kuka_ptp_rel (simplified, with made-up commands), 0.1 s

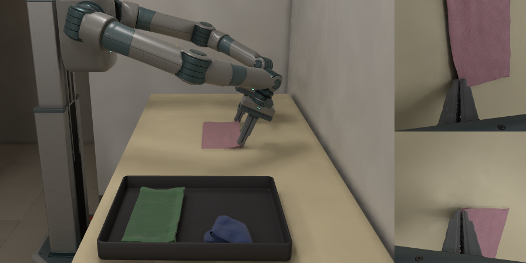R joints 72 22 -89 60 -87 94 -54, 639 -186 26, -38 1 -92, -92 -4 38, 3. L joints 76 13 -99 54 100 -90 -47, 642 108 24, -39 1 -92, -92 -4 39, 3. Torso joints 764. Base. Camera 518 -1888 653, -3 94 -33, 100 3 -1

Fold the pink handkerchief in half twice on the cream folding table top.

R: GRIP(38.9)
L: GRIP(35.8)
